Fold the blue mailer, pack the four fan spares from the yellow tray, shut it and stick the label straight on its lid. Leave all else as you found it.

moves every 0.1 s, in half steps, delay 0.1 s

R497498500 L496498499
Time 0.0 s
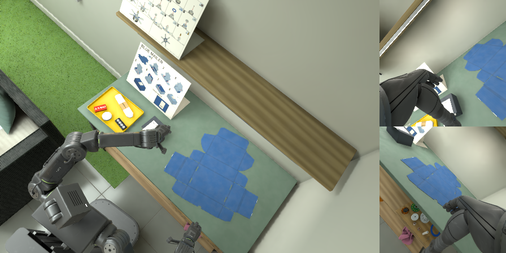C564 R537847274500600500556500583081t513490603i518589604m503590605r489590602l476588586e490836198 L499793377500600500444500417081t513510603i518411604m503410605r489410602l476412586e410757350

R497494500 L496494499
R498482499e500484500 L496482499e503486500
R498464499e500466500 L497466500e503468500
R498446499e500450500 L498446499e504452498
R496432499e503440502 L497432498e504444498
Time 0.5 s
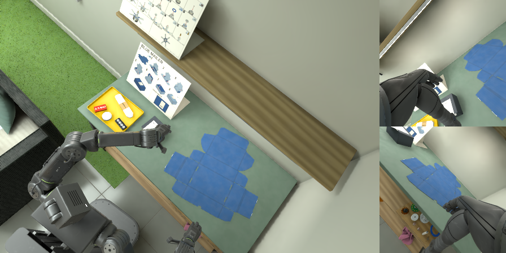C564 R537845274500600500556500583081t513490603i518589604m503590605r489590602l476588586e490834198 L499791377500600500444500417081t513510603i518411604m503410605r489410602l476412586e410756350

R496430499e504438501 L497430498e504442498
R497432500e504438501 L496432499e504442498
R497436500e502440501 L497438500e503444500
R498438499e502440501 L497438500e503444500
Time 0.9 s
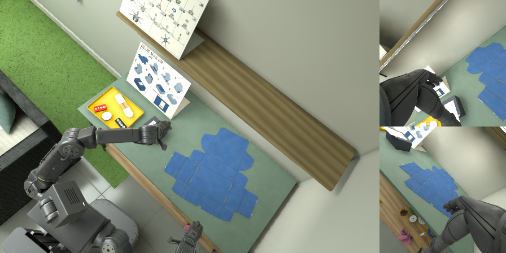C564 R537834274500600500556500583081t513490603i518589604m503590605r489590602l476588586e491825198 L499780377500600500444500417081t513510603i518411604m503410605r489410602l476412586e410746350

R498438499e500440500 L496440499e503444500
R498442499e498442499 L496444499e503444500
R496454499e494446498 L496454499e500444500
R496470499e494462498 Le502460501
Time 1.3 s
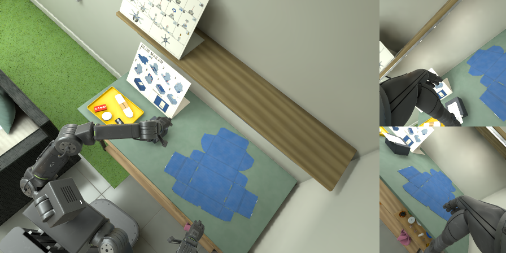C564 R537825274500600500556500583081t513490603i518589604m503590605r489590602l476588586e491815198 L499771377500600500444500417081t513510603i518411604m503410605r489410602l476412586e410737350

hold
hold
hold
hold
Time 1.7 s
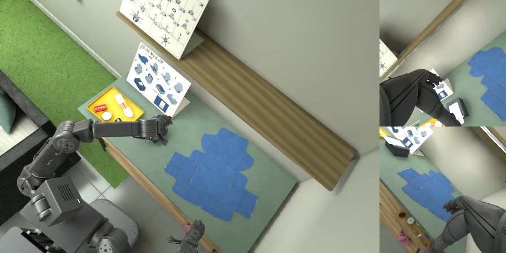C564 R537821274500600500556500583081t513490603i518589604m503590605r489590602l476588586e490811198 L499768377500600500444500417081t513510603i518411604m503410605r489410602l476412586e410732350

L497496498
hold
R497498500
R502500501502500501500
R508506503505502503500e503514507
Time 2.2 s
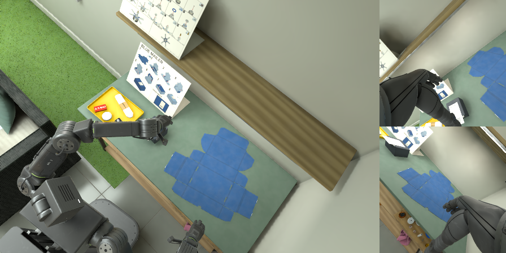C564 R537821274500600500556500583081t513490603i518589604m503590605r489590602l476588586e490811198 L499767377500600500444500417081t513510603i518411604m503410605r489410602l476412586e410732350

R517514504508504506500e504526512
R524524507513506509500e505536518
R532534513516506511500e506544523
R538544522521506515500e510554534
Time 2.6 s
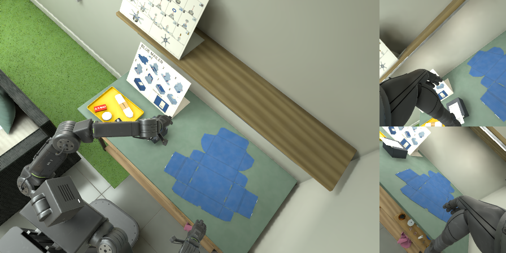C564 R539823275497600504557499582081t513490603i518589604m503590605r489590602l476588586e491814199 L499767377500600500444500417081t513510603i518411604m503410605r489410602l476412586e410732350

R545554534522506518500e517562546
R548566551525506520500e522570559
R548576568526502523500e526576574
R543584589524500524500e531578588
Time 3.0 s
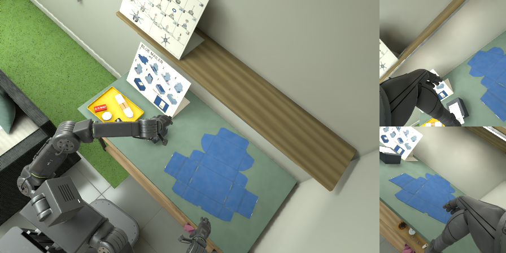C564 R546831280488598515560495580081t513490603i518589604m503590605r489590602l476588586e493823205 L499767377500600500444500417081t513510603i518411604m503410605r489410602l476412586e410732350

R538588612523494523500e538574602
R531588637521490522500e543566616
R521582661516484519500e547554631
R510574681512480514500e552540642
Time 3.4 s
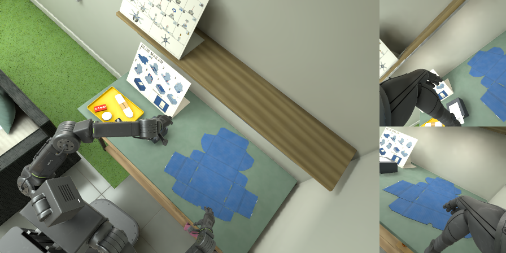C564 R552845296474593527560493580081t513490603i518589604m503590605r489590602l476588586e498834220 L499767377500600500444500417081t513510603i518411604m503410605r489410602l476412586e410732350

R500560695509476509500
R491544701503474502500
R485524699499472494500e555484656
R482508693495470487500e552464652
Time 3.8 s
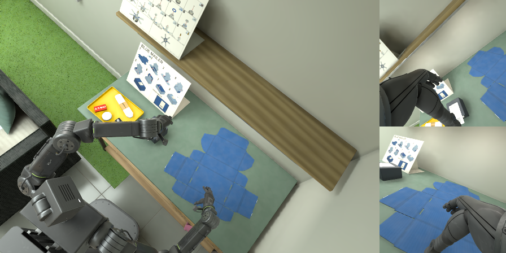C564 R553856325463589528550493586081t513490603i518589604m503590605r489590602l476588586e507839243 L499767377500600500444500417081t513510603i518411604m503410605r489410602l476412586e410732350

R484494677489470480500e549446642
R487482657486472475500e544432636
R494474637483474471500e538422624
R501468613481478467500e531416612
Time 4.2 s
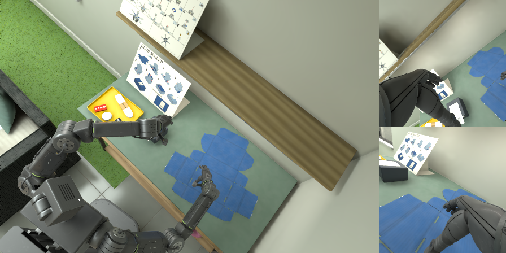C564 R551858354466592517534495594081t513490603i518589604m503590605r489590602l476588586e515832266 L499767377500600500444500417081t513510603i518411604m503410605r489410602l476412586e410732350

R509464592480480466500e523414599
R518460569480484466500e518416586
R523458550480488469500e513420572
R526458533481492472500e507428559
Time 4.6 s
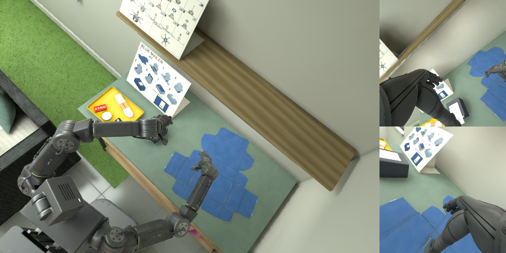C564 R553853370481598503522501598081t513490603i518589604m503590605r489590602l476588586e519819282 L499767377500600500444500417081t513510603i518411604m503410605r489410602l476412586e410731350

R526460523483494476500e502436546
R522466513488496479500e502452536
R517474507e502466526
R508482503496500492500
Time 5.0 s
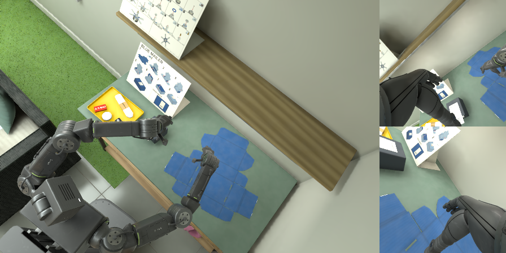C564 R558847375494600493519508598081t513490603i518589604m503590605r489590602l476588586e521809290 L499767377500600500444500417081t513510603i518411604m503410605r489410602l476412586e410731349

R502490501
hold
hold
hold
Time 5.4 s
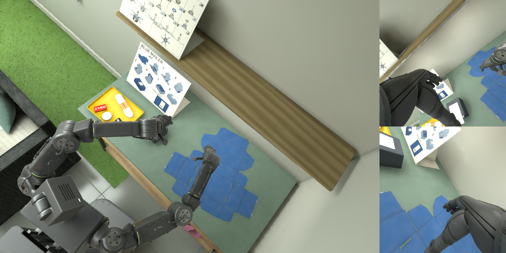C564 R559846375498600491519509598081t513490603i518589604m503590605r489590602l476588586e521806291 L499767377500600500444500417081t513510603i518411604m503410605r489410602l476412586e410732349

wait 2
R494496498
R492496497
hold
R495496497
hold
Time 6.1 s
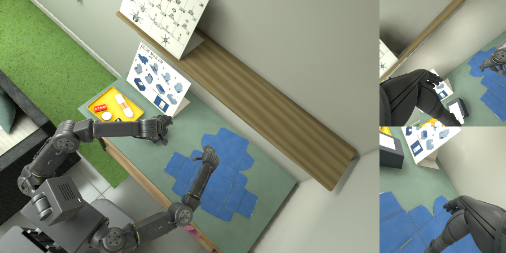C564 R559845375498600491519509598081t513490603i518589604m503590605r489590602l476588586e521807291 L499767377500600500444500417081t513510603i518411604m503410605r489410602l476412586e410732350

hold
B501497499
B503490496
B505478492
B508466488
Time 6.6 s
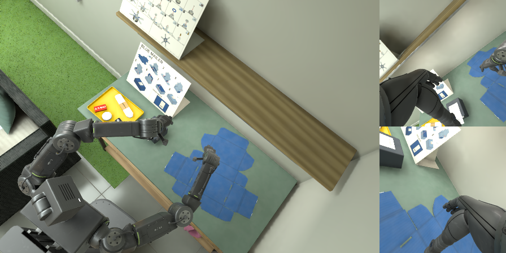C564 R560845374498600491519509598081t513490603i518589604m503590605r489590602l476588586e523807290 L500767377500600500444500417081t513510603i518411604m503410605r489410602l476412586e412732349

B511456485
B513449482
B514444479
B514441478
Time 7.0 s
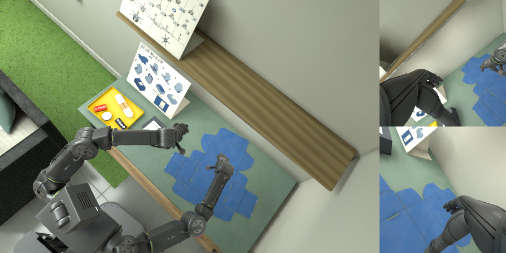C564 R580845361497600491523509597081t513490603i518589604m503590605r489590602l476588586e539807279 L521767366500600500440500420081t513510603i518411604m503410605r489410602l476412586e431732342

B514441479
B513444480
B512450482
B510458484
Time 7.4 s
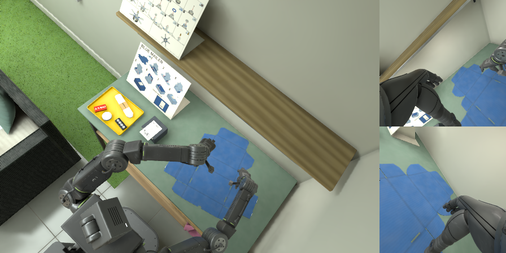C564 R612845338497600492530509595081t513490603i518589604m503590605r489590602l476588586e567807257 L553767347499600500435500424081t513510603i518411604m503410605r489410602l476412586e463731329

B508467488
B506478492
B503490497
hold
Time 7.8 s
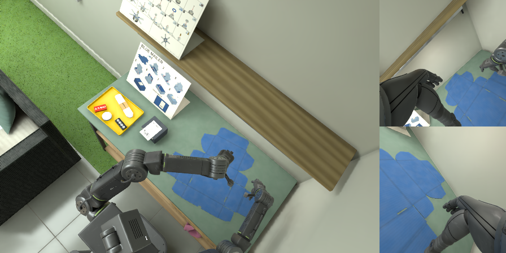C564 R625845328496600492533509594081t513490603i518589604m503590605r489590602l476588586e575807250 L567767338499600500433500426081t513510603i518411604m503410605r489410602l476412586e473731324

hold
hold
hold
hold
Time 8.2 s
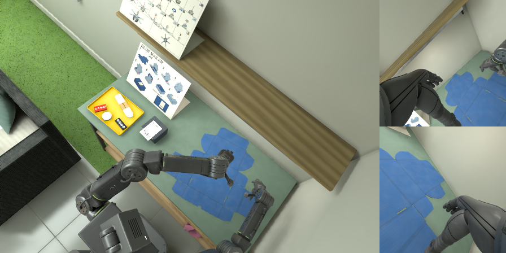C564 R624845328497600491533509594081t513490603i518589604m503590605r489590602l476588586e576807250 L566767339500600500433500426081t513510603i518411604m503410605r489410602l476412586e474731324

hold
hold
hold
E507502
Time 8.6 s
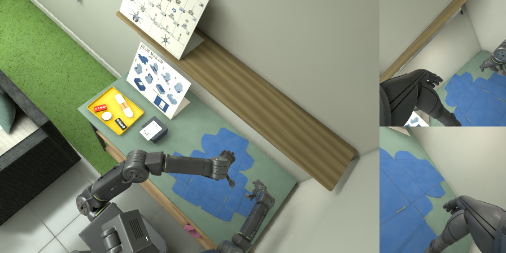C564 R625845327496600492533509594081t513490603i518589604m503590605r489590602l476588586e576807250 L567767338500600500433500426081t513510603i518411604m503410605r489410602l476412586e474732324

E529507
E557514
E577519
E576519
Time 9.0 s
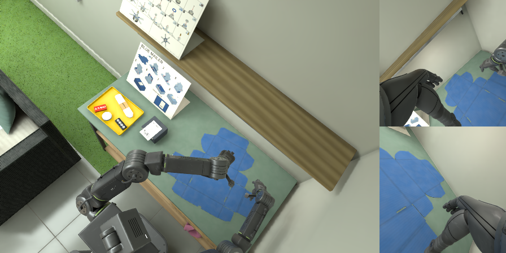C564 R625845327496600492533509594081t513490603i518589604m503590605r489590602l476588586e576807250 L567767338500600500433500426081t513510603i518411604m503410605r489410602l476412586e474732324

E554514
hold
hold
hold
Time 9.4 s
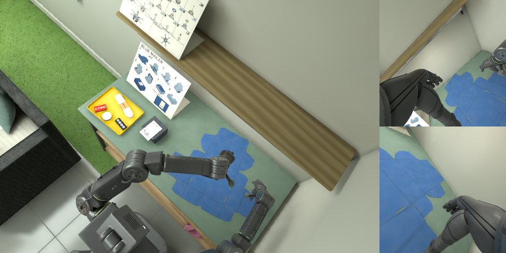C564 R625845328497600492533509594081t513490603i518589604m503590605r489590602l476588586e576807250 L567767338500600500433500426081t513510603i518411604m503410605r489410602l476412586e474732324

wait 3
L496500498
L500506494496500498500
L508522485483500494500
L521544470464500490500
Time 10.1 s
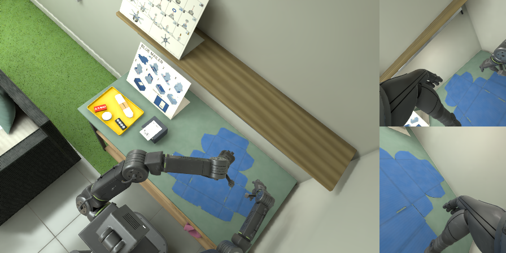C564 R625845328497600492533509594081t513490603i518589604m503590605r489590602l476588586e576807250 L567767338500600500433500426081t513510603i518411604m503410605r489410602l476412586e474732324

L533568451439496483500
L544584430413492476500e518552562
L551590410387482473500e521570576
L556582398361470472500e520588587
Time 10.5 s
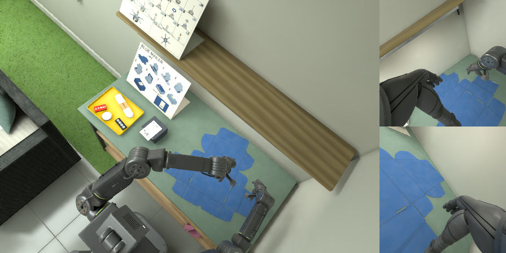C564 R625845327497600492533509594081t513490603i518589604m503590605r489590602l476588586e576807250 L572776331507596473433485427081t513510603i518411604m503410605r489410602l476412586e476736330

L557564399337454475500
L557540423315434484500
L555524466295416498500
L551522526280400514500
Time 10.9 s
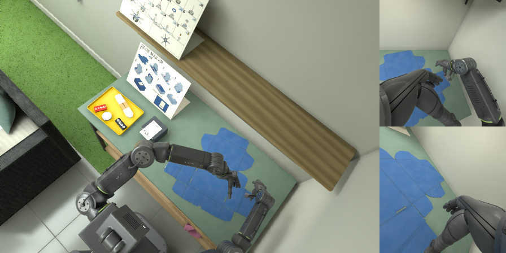C564 R625845327497600492533509594081t513490603i518589604m503590605r489590602l476588586e576807250 L582787313530546417442440445081t513510603i518411604m503410605r489410602l476412586e479751344

L542546594266388532500
L524594654258380550500
L495662697255374564500
L451738710254370578500
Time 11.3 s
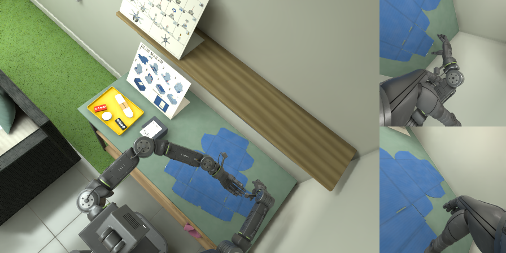C564 R625845328497600492533509594081t513490603i518589604m503590605r489590602l476588586e576807250 L592789322576458450463409521081t513510603i518411604m503410605r489410602l476412586e476778359

L403782705255366585500
L367762689267364580500
L346702667289364565500e403598518
L339640638314366551500e411556519
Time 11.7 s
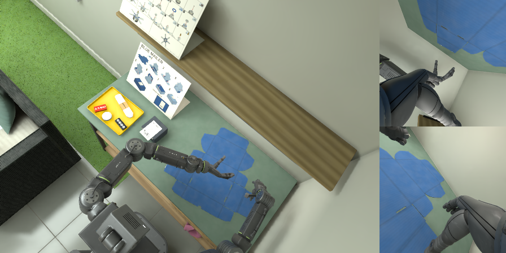C564 R625845328496600492533509594081t513490603i518589604m503590605r489590602l476588586e576807250 L583828359584504554449471581081t513510603i518411604m503410605r489410602l476412586e462809366

L339598609338370539500e423530519
L343572580358374532500e428518516
L352554557376380527500e437514514
L364540538394390523500e443510511
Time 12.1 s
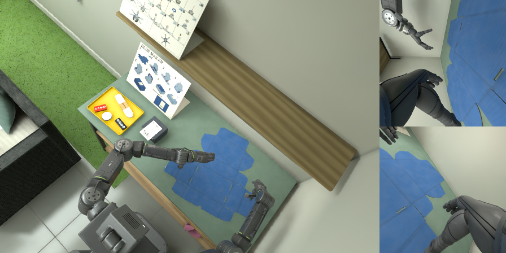C564 R625845328496600492533509594081t513490603i518589604m503590605r489590602l476588586e576807250 L557850378529578555406513532081t513510603i518411604m503410605r489410602l476412586e448816369

L380526526414402521500
L399516517433418518500
L419508509448434515500
L440502506464450511500
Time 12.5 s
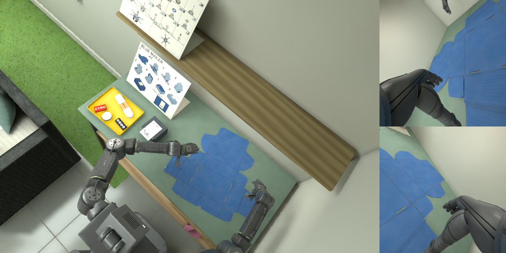C564 R625845328496600492533509594081t513490603i518589604m503590605r489590602l476588586e576807250 L536856382499599514404503472081t513510603i518411604m503410605r489410602l476412586e439818370

L462498502477468507500
hold
hold
L496498498499498501500
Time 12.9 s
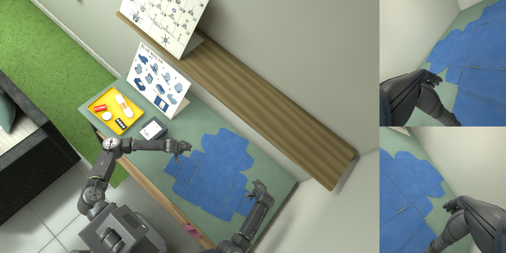C564 R625845328497600492533509594081t513490603i518589604m503590605r489590602l476588586e576807250 L528857383493600496413492452081t513510603i518411604m503410605r489410602l476412586e435818371

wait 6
L497498497
hold
hold
L497498500
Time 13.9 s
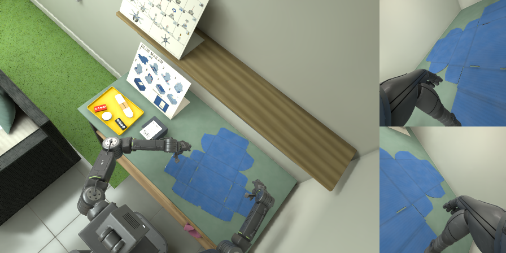C564 R625845328497600492533509594081t513490603i518589604m503590605r489590602l476588586e576807250 L528857382492600496413491452081t513510603i518411604m503410605r489410602l476412586e435818371

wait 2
R499508499 L499510499
R499524499 L499530499
R499548499 L499554499
R500572500 L500572500
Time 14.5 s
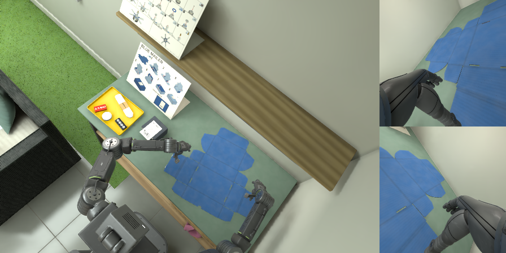C564 R625847328497600492533509594081t513490603i518589604m503590605r489590602l476588586e576807250 L528859382492600496413491452081t513510603i518411604m503410605r489410602l476412586e435818371

R500588500 L499570499
R500596500 L499558499
R499588499 L499544499
R499574499500500497500 L497534500
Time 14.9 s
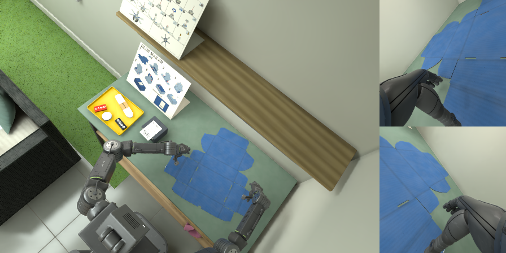C564 R626861328496600492533509594081t513490603i518589604m503590605r489590602l476588586e573812252 L528870383492600496413491452081t513510603i518411604m503410605r489410602l476412586e435823368

R499556499 L497524500
R497542500 L497514497
R497532500
R499526499
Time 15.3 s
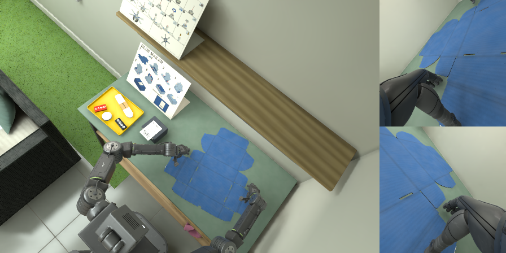C564 R626870328497600492533509594081t513490603i518589604m503590605r489590602l476588586e571815255 L528873383493600496413492452081t513510603i518411604m503410605r489410602l476412586e435824368

R497520500
hold
hold
hold
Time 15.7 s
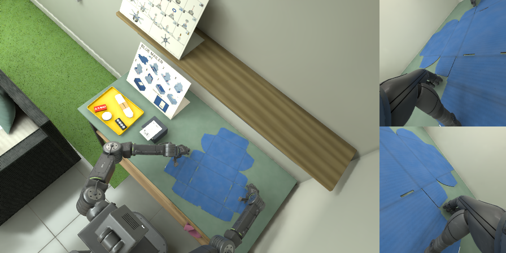C564 R626873328498600492533508594081t513490603i518589604m503589605r489590602l476588586e570816256 L528873382494600497413493451081t513510603i518411604m503410605r489410602l476412586e435825367

R497504497 Lm501500501
R490502492 L499504490
R481502488 L500504479
R470502479 L492502467
R462500470 L482502460m502502502
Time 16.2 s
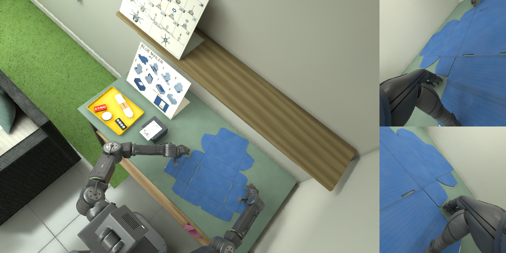C564 R625873328498600492533508594081t513490603i518589604m502591605r489590602l476588586e571817254 L528873382494600497413493451081t513510603i518411604m502409605r489410602l476412586e435825367

R459500461m501498501 L472502458e477500502
R461500460 L469502460m501505502
R470500470m501496501 L474504472m501507502
Rm501496501 L484504482m501508501
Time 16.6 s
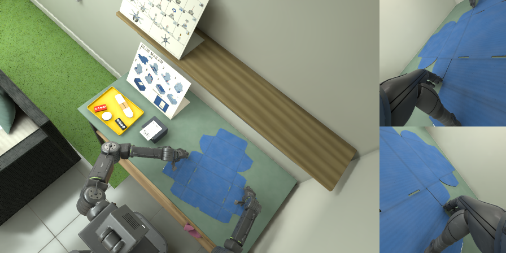C564 R620873323498600492533508594081t513490603i517589604m503592605r489590602l476588586e572821243 L525873376494600497413493451081t513510603i518411604m504406605r489410602l476412586e432825367

Lm501508501
R496502496 Lm500508501
Rm501496501 Lm500507501
hold
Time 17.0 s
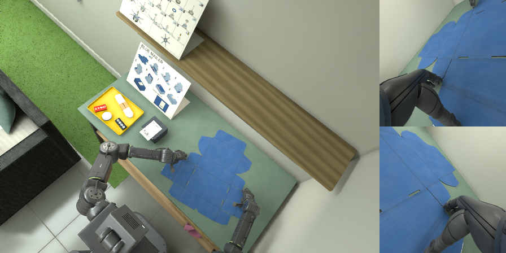C564 R618873321498600492533508594081t513490603i517590604m504591605r489590602l476588586e572821240 L524873374494600497413493452081t513510603i518411604m504410605r489410602l476412586e430825367

B498504500
Lm500506501 B492514500
B483528500
Rm501495502 Lm499506501 B476539500
B472545500
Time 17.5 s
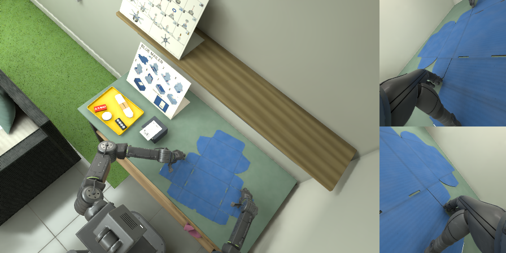C564 R613873322498600493533507594081t513490603i517590604m503591605r489590602l476588586e566821240 L519873374493600497413492452081t513511603i518410604m505411605r489410602l476412586e424825369

Ri501499500 B474543500
Lm498503501 B479535500
Rm501500500 B487521500
Ri500501500 Lm498502501
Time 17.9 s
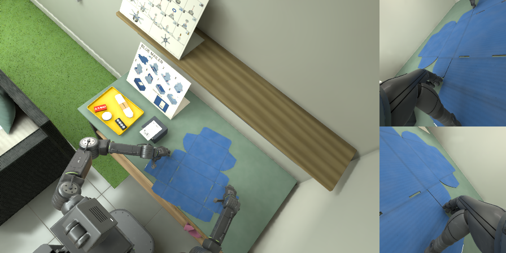C564 R591872326498600492533508594081t513490603i518588604m503586607r489590602l476588586e546821245 L497873379494600496413493452081t513511603i518411604m504413605r489410602l476412586e405825373

Rm501501499 Lm499502501
Rm500501499 L503504497m499501501
Rm499502500 Lm501499501
R496502498 Lm501497501
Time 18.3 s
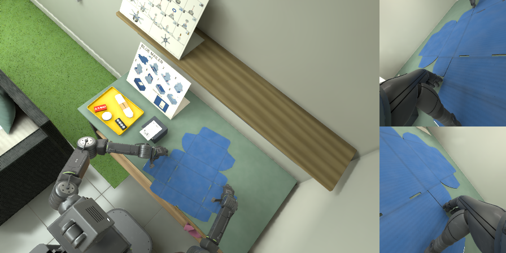C564 R590873326498600493533508594081t513489603i518590604m505587605r489590602l476588586e544821245 L496873379493600497413492451081t513511603i518411604m501415606r489410602l476412586e403825373

Ri499499500m498502500 Lm502496500
R499502499 Lm502496500
Rm499502500 Lm502495500
Rm499502500
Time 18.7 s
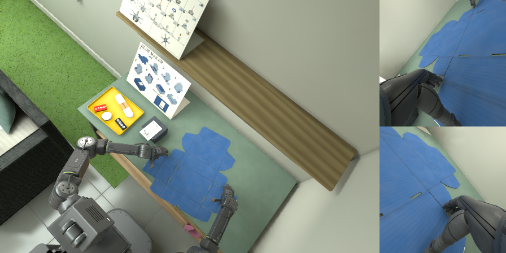C564 R589873326498600492533508594081t513489603i518590604m504588605r489590602l476588586e544821245 L496873379493600497413493452081t513511603i518411604m503414606r489410602l476412586e403825373

Rm499502500 Lm501495500
Rm499502500
Ri500498501m499502500 Lm501496499
Lm501496499
R499500499500500500500 L499500501500500500500
R486500491500502500500 L487500506500506500500m500497500
